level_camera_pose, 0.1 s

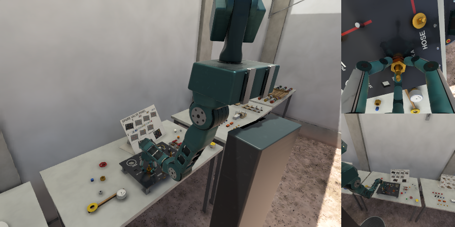R -106 816 912, 0 100 0, -9 0 -100, 31, tips 0 -23 153, 20 12 153, -21 12 153. Base. Camera 899, 2 42 91, 100 -4 0
R474704478500600500491500400031t500500500i500500500m500500500 B500500500

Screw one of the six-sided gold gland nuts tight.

R474704478500600500446500416015t500506497i492496496m510494496
